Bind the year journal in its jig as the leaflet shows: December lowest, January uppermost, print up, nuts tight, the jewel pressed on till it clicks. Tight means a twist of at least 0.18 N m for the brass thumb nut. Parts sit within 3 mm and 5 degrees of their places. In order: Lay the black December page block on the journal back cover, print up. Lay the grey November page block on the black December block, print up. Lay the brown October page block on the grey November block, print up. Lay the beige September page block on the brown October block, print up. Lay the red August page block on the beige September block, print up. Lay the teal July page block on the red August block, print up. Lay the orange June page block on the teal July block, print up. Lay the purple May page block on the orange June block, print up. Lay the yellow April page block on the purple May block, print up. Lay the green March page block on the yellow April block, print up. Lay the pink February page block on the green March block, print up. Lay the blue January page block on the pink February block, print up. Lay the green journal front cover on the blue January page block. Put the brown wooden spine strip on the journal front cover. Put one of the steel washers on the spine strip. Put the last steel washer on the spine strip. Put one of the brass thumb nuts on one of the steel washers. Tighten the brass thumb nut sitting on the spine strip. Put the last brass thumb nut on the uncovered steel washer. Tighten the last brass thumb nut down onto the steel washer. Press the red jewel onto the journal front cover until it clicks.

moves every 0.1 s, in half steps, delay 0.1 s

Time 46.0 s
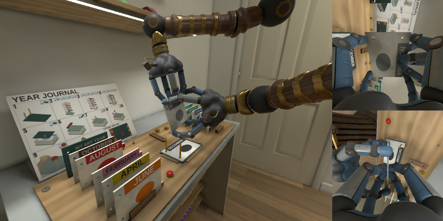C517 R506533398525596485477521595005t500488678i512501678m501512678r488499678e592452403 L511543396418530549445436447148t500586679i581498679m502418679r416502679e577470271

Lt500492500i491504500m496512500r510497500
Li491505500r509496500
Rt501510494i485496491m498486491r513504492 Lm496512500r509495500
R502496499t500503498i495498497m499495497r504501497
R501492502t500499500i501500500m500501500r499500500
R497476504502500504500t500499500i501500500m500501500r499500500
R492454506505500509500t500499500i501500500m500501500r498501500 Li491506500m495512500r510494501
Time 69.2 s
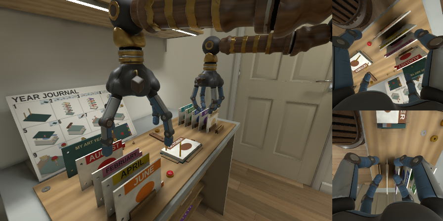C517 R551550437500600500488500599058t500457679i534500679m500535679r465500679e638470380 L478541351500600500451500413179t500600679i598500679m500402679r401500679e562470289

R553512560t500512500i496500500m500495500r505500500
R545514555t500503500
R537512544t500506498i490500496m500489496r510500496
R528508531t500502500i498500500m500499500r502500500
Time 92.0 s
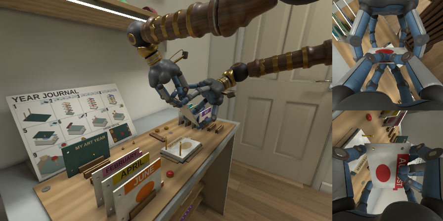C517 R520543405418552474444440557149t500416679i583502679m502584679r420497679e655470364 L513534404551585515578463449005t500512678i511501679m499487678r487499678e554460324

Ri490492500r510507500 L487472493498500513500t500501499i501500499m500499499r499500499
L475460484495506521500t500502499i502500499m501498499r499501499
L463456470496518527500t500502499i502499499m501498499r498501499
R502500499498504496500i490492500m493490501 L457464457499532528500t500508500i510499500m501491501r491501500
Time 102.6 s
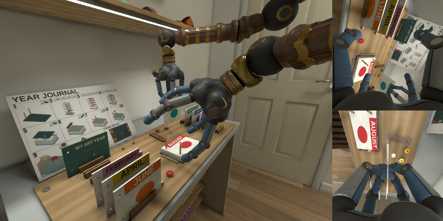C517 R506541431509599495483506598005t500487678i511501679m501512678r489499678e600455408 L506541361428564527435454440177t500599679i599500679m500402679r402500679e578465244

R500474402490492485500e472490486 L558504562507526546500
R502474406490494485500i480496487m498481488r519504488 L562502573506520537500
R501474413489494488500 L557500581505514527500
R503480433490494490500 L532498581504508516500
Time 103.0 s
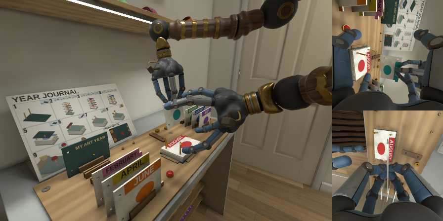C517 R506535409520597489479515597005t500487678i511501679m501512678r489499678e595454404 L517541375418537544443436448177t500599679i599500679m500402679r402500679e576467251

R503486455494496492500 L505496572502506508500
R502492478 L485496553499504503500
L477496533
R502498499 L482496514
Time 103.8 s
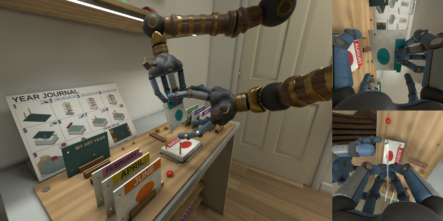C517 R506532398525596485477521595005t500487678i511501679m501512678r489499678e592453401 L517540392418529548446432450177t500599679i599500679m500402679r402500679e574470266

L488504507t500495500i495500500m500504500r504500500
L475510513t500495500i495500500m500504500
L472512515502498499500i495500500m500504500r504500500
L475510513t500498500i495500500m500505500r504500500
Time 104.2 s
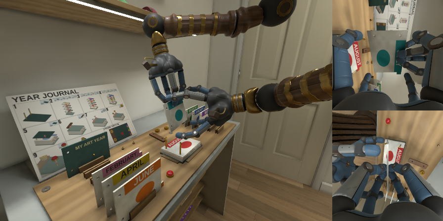C517 R506532398525596485477521595005t500487678i511501679m501512678r489499678e592453401 L514541394418529548446432450169t500594679i595500679m500405679r405500679e574470269

Ri480494487r519506488 L488506507500500500500t500498500i495500500r504500500
Lt500497500i495500500m500505500r504500500
R504498498 Lt500497500i495500500m500505500r504500500
Lt500497500i495500500m500505500r504500500
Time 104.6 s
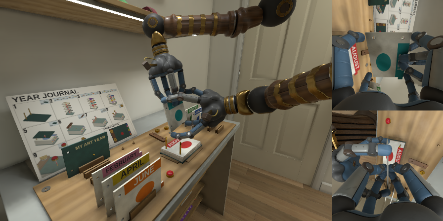C517 R506532398525596485477521595005t500487678i511501679m501512678r489499678e592453401 L511543396417529548447433449161t500591679i589500679m500410679r410500679e573470271

Lt500497500i495500500m500505500r504500500
Lt500496500i495500500m500505500r499500500
Lt500499500i497500500m500502500r502500500
Lt500496501i493500501m500506501r509500501
Lt500493501i488501501m500511501r515500501
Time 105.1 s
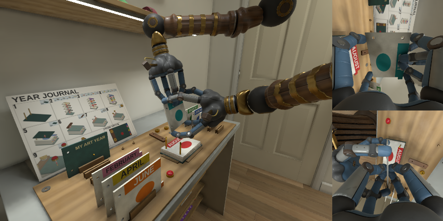C517 R506532398525596485478521595005t500487678i511501679m501512678r489499678e592453401 L511543396417529548447433449153t500588679i584500679m500415679r412500679e573470271

Ri480493487m497481488 Lt500492501i487501501m499512501r514499501
hold
Lt500492500i490503500m497510500r510496500
Li491504500
Li490505500
hold
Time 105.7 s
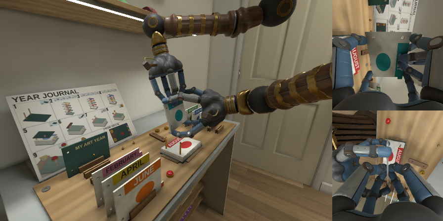C517 R506532398525596485478521595005t500487678i512501679m501512678r489499678e592453401 L511543396417529548447433449149t500587679i581498679m501418679r416502679e573470271

hold
Rt500506496i489496494m498490494r510504494 Li490506500m496510500r510495501
R500492500t500501500i499500500m500499500r501500500
R496474502502500504500t500499500i501500500m500501500r499500500 Li490507500m495510500r510494501
R492454506505500509500t500499500i501500500m500501500r499500500
R489436508509500513500t500498499i501499499m499501499r498500499
R491428514511500517500t500496499i505499499m500504499r495501499
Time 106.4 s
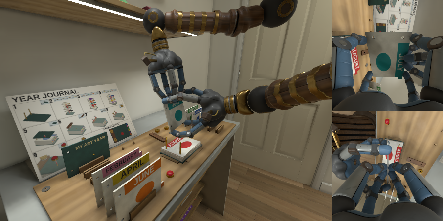C517 R505527399522597487477518596009t500485678i514501680m501514679r487498679e594454401 L511543396417529548447433449149t500587679i581499679m501418679r416502680e573470271

R514442535511506517500t500490500i511499499m500510500r489501500 Li490508500m494510500r510494500
R541464560509510513500t500490501i512500500m500511501r488501501 L503498501499500498500
R558482574507512510500i509500501 L504500503492500489500
R565490579506514508500 L506502506484502479500
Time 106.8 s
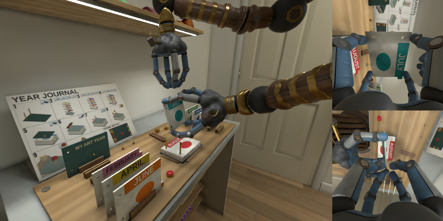C517 R507515407510599494479508597026t500476678i522500678m501522678r478499678e603458401 L511543395418530548446433449150t500587679i581499679m501418679r416502679e573470271

R567496575506514508500 L506502508479504470500t500493501m493510500r510493500
R565500567506514506500 L509504509476504463500
R566508555506514503500 L509506509474504460500
R572518545506514503500 L510508510472504461500
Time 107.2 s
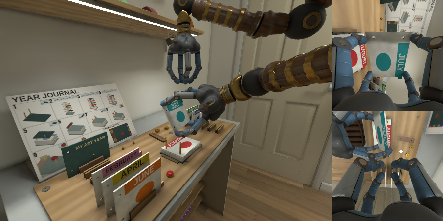C517 R520514423502600497489503599033t500474679i526500679m501526679r474499679e617464398 L512545397427553543432439460150t500588679i581500679m501418679r416501679e574470270

R580530535504514503500 L508510511470506457500
R586542520503514501500 L509512513468506453500
R590550511502514499500 L509518513467506452500
R590552506502514499500 L509526513466506450500t500492500i491507500m492510500r511492500
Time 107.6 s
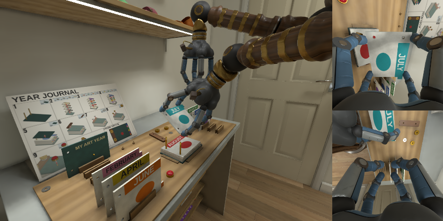C517 R537520431499600499499501600033t500474679i527500679m501526679r474500679e630469388 L515549399450581531413457475150t500588679i581500679m501418679r416501679e572471278

R588552507501514497500 L508532514466504450500
R587552506501514497500 L508538514467504452500
R587552506502514499500 L506536511471504459500
R582548506502514499500 L506526506479504470500
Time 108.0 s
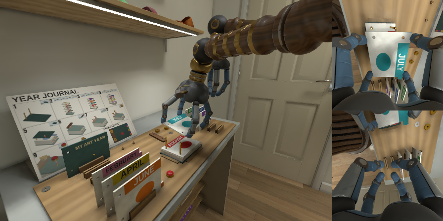C517 R556532433500600499510501599033t500474679i527500679m501526679r474500679e642471375 L518556402484598511402486486150t500587679i581500679m501418679r416501679e566469298

R570538503502512499500 L504514500488502482500
R553528501502508499500 L503506496494500492500
R533516498502506499500 L501500497
R514506497
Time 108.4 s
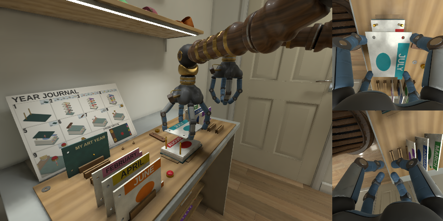C517 R570540435500600499518501598033t500474679i527500679m501526679r474500679e648470365 L519561403499600501401499488150t500587679i581500679m501418679r416501679e561466310

L499500498
hold
hold
hold
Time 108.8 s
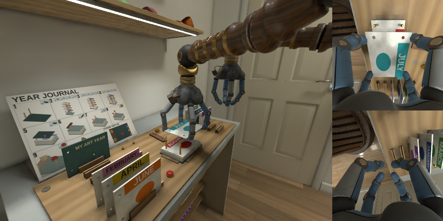C517 R573542435500600500520500598033t500474679i527500679m501526679r474500679e649470364 L519561403499600500401499488150t500587679i581500679m501418679r416501679e561466310

hold
hold
hold
L501498497
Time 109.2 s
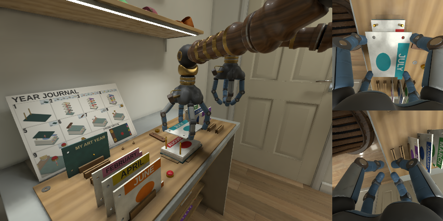C517 R573542435500600500520500598033t500474679i527500679m501526679r474500679e649470364 L519561403499600500401499488150t500587679i581500679m501418679r416501679e561466310

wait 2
L490502485
L481506474
L483510473500498500500
L488510482
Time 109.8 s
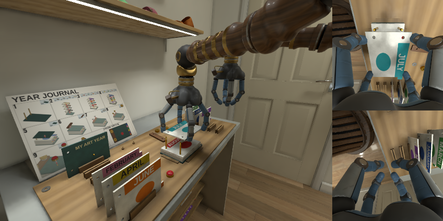C517 R573542435500600500520500598033t500474679i527500679m501526679r474500679e649470364 L517562400499600500401499488150t500587679i581500679m501418679r416501679e561466308

L494510492
L499510498
L502512499
L501516497
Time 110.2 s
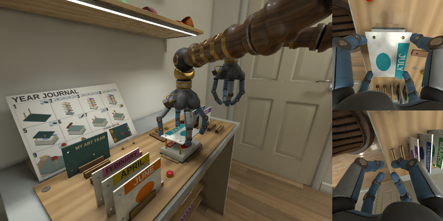C517 R573542435500600500520500598033t500474679i527500679m501526679r474500679e649470364 L515564398500600500401500487150t500587679i581500679m501418679r416501679e560466308

L501532497
L501544497
L501542497
L501532497502500499500
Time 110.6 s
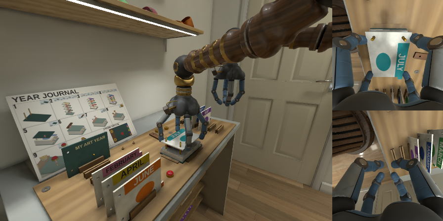C517 R573542435500600500520500598033t500474679i527500679m501526679r474500679e649470364 L516572398500600500401499488150t500587679i581500679m501418679r416501679e559466310

L501516497
L501504497
hold
hold
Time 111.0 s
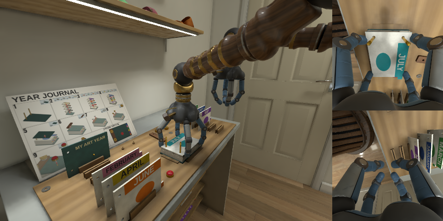C517 R573542435500600500520500598033t500474679i527500679m501526679r474500679e649470364 L515576398500600500401500488150t500587679i581500679m501418679r415501679e558465312

Lt500496500i495504500m496505500r505496500
L501496497t500501500i500500501m500500501r500500501
L501490497i501500500m500499500r499500500
L501482497t500501500i501501500m500499500r499500500
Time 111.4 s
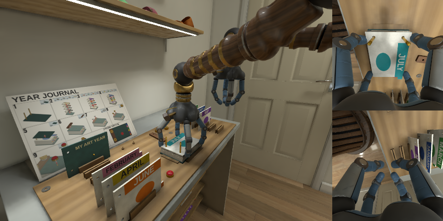C517 R573542435500600500520500598033t500474679i527500679m501526679r474500679e649470364 L516576398500600500401500488152t500589679i582499680m502416679r414502679e559465312

L501466497t500502500i502501500m499498500r498499500
L502454499t500503500i503501500m499497500r497499500
L502468499t500506500i510501500m499491500r491499500
L501490497t500504500i509501499r494499499
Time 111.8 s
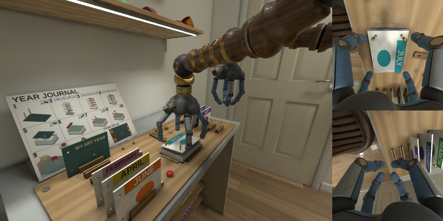C517 R573542435500600500520500598033t500474679i527500679m501526679r474500679e649470364 L516568398500600501401500488158t500591679i585499680m501414679r412501679e560466309

Lt500501500m499495499r497499499
hold
Lt500499500
Lt500499500
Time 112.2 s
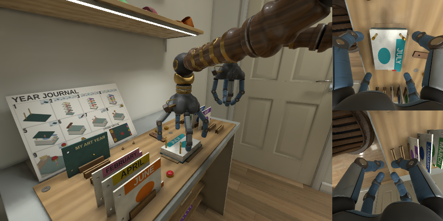C517 R573542435500600500520500598033t500474679i527500679m501526679r474500679e649470364 L516568398500600500401500488167t500594679i593500679m500407679r407500679e560466309

R501498497t500495500i505500500m499506500r494500500 L501488497t500491500i494500500m500506500r506500500
Rt500489500i511500500m499511500r489500500 L501474497t500487500i488500500m500511500r512500500
Rt500485500i516500500m500516500r484500500 L499456494500496500500i487500500m500513500r513500500
Rt500483500i518500500m500518500r482501500 L496440488500492500500t500494500i488500500m500513500r513500500
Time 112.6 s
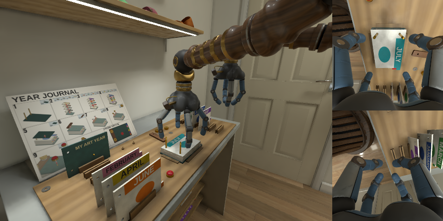C517 R573542435500600500520500598048t500466679i533500679m500533679r466499679e649470364 L516565398500600500401500487148t500583679i585500679m500415679r415500679e560466308

Rt500483500i518500500m500518500r482501500 L489440472500480500500t500497500i488500500m500513500r513500500
Rt500483500i518500500m500518500r482500500 L483452450500464500500t500496500i488500500m500513500r513500500
Rt500483500i518500500m500518500r482500500 L478468437500454500500t500494500i488500500m500512500r512500500
Rt500483500i518500500m500518500r482500500 L477482431497452499500t500492500i488500500m500512500r512500500
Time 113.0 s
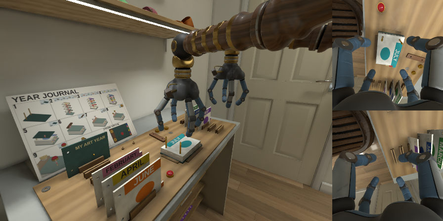C517 R573542435500600500520500598093t500443679i556500679m500555679r444500679e649470364 L513553391499600501405500468127t500577679i570500679m500431679r431500679e563468301

Rt500483500i518500500m500518500r482500500 L476492429497450499500t500491500i488500500m500512500r512500500
Rt500483500i518500500m500519500r482500500 L474494430500450500500t500489500i488500500m500512500r512500500
Rt500483500i518500500m500519500r482500500 L475492432500450500500t500488500i488500500m500512500r512500500
Rt500483500i518500500m500518500r482500500 L475492432499450498500t500488500i488500500m500512500r512500500
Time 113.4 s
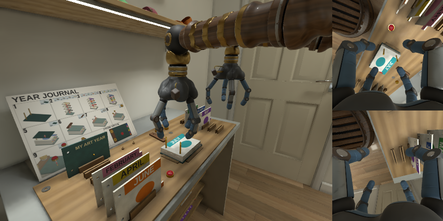C517 R573542435500600500520500598138t500421679i578500679m500579679r422500679e649470364 L507551376499600501424500435100t500565679i555500679m500445679r446500679e565470290

Rt500485500i518500499m500517499r482500499 L475492432499452498500t500488500i488500500m500512500r512500500
Rt500489500 L478492433498452501500t500488500i488500500m500512500r512500500
Rt500493500 L476494429498452501500t500488500i488500500m500512500r512500500
Ri502500500m500502500r498500500 L475498427500452500500t500488500i488500500m500511500r511500500
